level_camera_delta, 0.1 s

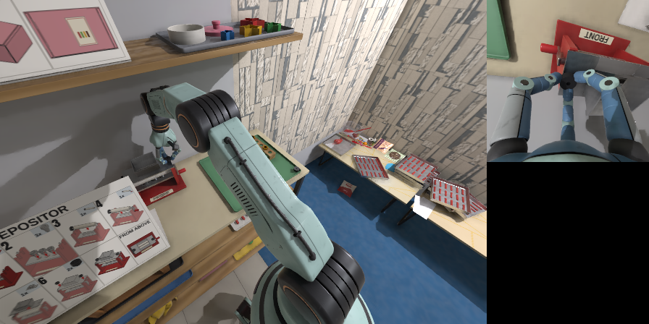R -328 547 541, -14 99 -6, -95 -15 -29, 20, tips 0 -19 145, 17 9 146, -13 8 145. Base. Camera 1543, 0 73 69, 100 0 0

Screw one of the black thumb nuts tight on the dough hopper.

R500498500500501500487t500501500i499500500m501500500
